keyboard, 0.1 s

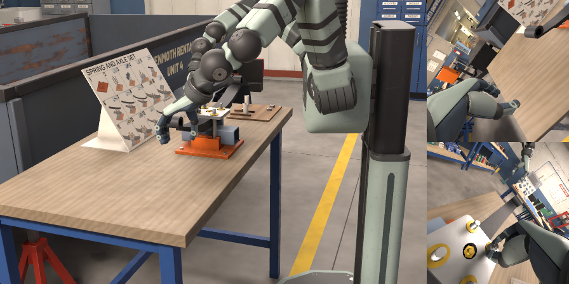R -64 449 1557, 0 100 -3, -31 -3 -95, 6, tips 12 26 104, 13 52 105, 5 37 57, -8 34 51. L -87 390 1114, 0 100 1, 94 0 -35, 40, tips 37 -22 103, 17 -75 105, 6 -75 107, -11 -74 102. Base. Camera 1388, -1 34 94, 100 3 0

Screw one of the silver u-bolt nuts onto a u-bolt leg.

R> a1 e12 x6 ring 0 0 -1 L> x1
